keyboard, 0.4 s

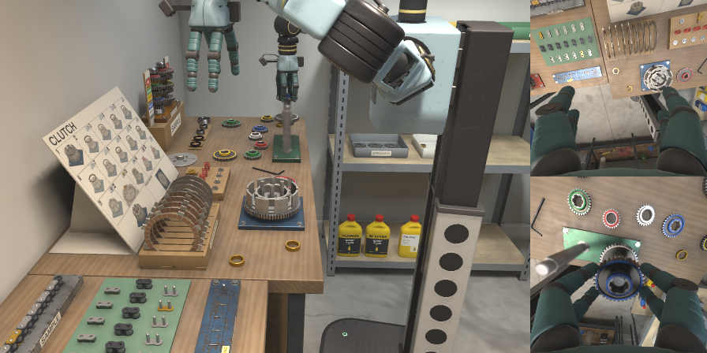R 70 385 1478, 0 100 0, -14 0 99, 53, tips 20 -33 130, 19 36 131, -19 37 131, -19 -35 131. L -90 174 807, 0 100 0, 22 0 98, 112, tips 19 66 131, 19 -66 131, -19 -66 131, -19 66 131. Base. Camera 561, 0 42 91, 100 0 0

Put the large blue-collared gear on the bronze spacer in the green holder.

R> f8 x15 thumb 1 0 1
